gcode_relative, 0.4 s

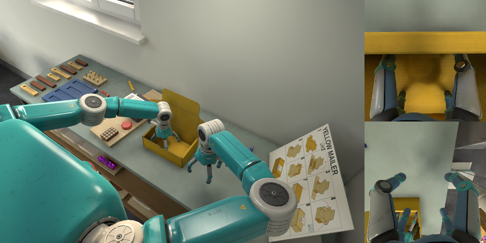R 452 -247 954, 1 1 -100, -70 71 0, 99, tips 0 -56 123, 57 0 124, 0 56 123, -56 0 123. L 552 25 812, 0 0 -100, 70 71 1, 126, tips 0 72 124, 73 0 123, 0 -74 123, -73 0 123. Base. Camera -2 -419 1699, 59 37 -72, 56 -83 3

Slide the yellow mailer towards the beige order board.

T1 G91 G1 X0.9 Y0.4 Z-0.7 A0.0 B0.0 C0.0 S99.6
T2 G91 G1 X0.2 Y0.4 Z0.1 A0.0 B0.0 C0.0 S117.5
T2 M100 (thumb) 0.0 1.0 -0.7
T2 M100 (middle) 0.0 1.3 0.2
T2 M100 (ring) 1.0 0.0 0.1
